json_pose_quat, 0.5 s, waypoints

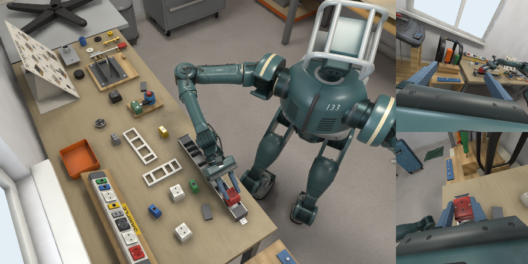R 489 -110 861, 34 73 -59, 90 -43 -1, 38. L 352 438 1037, 71 -70 -7, -69 -71 15, 110. Base. Camera 993 108 1893, -51 -36 -78, -56 83 -2
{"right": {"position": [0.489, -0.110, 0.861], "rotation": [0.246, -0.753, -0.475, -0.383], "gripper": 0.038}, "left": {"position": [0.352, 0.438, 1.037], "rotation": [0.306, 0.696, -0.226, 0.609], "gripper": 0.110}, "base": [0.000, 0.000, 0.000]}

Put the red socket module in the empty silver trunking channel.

{"right": {"position": [0.489, -0.108, 0.854], "rotation": [0.249, -0.749, -0.480, -0.383], "gripper": 0.032}, "left": {"position": [0.351, 0.438, 1.037]}}
